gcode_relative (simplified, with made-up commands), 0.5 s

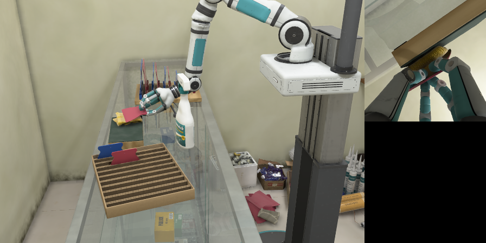R 677 -116 81, 89 20 -40, 39 8 92, 1, tips 0 -6 146, 24 -8 145, 5 8 144, -6 8 144, -25 -7 145. Base. Camera 590 1444 696, -5 -92 -40, -100 7 -2

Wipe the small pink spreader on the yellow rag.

G91 G1 X-17.2 Y35.1 Z-14.6 A1.6 B0.2 C9.5 S0.0
M100 (thumb) 0.0 -10.5 4.2
M100 (index) 11.8 -2.5 4.7
M100 (little) -8.2 -5.3 4.9
